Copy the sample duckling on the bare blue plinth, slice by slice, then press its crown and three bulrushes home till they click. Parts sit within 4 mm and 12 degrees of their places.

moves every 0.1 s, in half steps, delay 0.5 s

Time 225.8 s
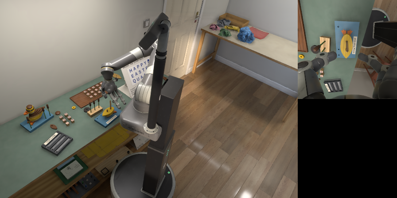C542 R453797574503600499581497442057t500459664i530624657m500539666r470625657e539698611

R499484501500554500500e511512503
R500490500499558499500e510512504
R500494500499558499500e506510503
R500496500500560500500
R500494500500560500500e509512503
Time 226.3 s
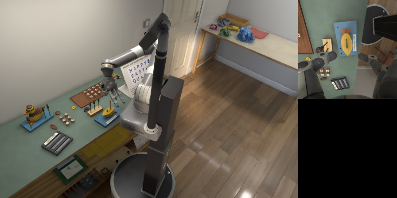C542 R453789574502600499570498429057t500459664i530624657m500539666r470625657e540695610

R501494499500558500500
R500494500500558500500
R500496500500560500500e506514503
R500496500500560500500
R500494500500558500500e506516503
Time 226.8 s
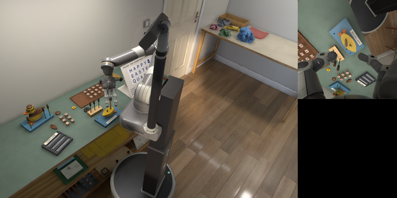C542 R453787574501600497520497402057t500459664i530624657m500539666r470625657e543698610

R500494500500558500500
R500494500500558500500
R500494500500556500500e504514504
R500496500500550500500
R501498499500540500500
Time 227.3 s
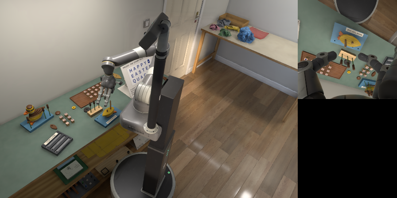C542 R453786574500600497464497407057t500459664i530624657m500539666r470625657e545701611

R500498500500532500500
R499498499500522500500
R500498500500514500500
hold
hold
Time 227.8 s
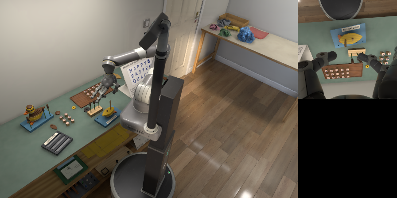C542 R453784574498600498422497438057t500459664i530624657m500539666r470625657e546705612

hold
hold
hold
Re500470492
Re498442482
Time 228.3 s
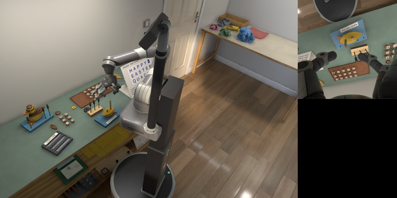C542 R453784574498600498413497450057t500459664i530624657m500539666r470625657e546705612

Re497436477
Re498438476
Re495438473
Re495440470
Re494442469
Re489442468
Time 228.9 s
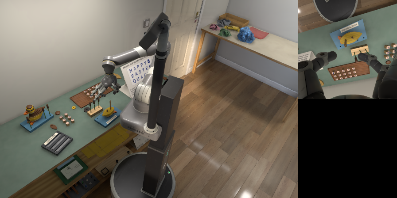C542 R453784574498600499413498450057t500459664i530624657m500539666r470625657e546699610

Re488442466
Re485444464
Re483446462
Re482448461
Re481450459
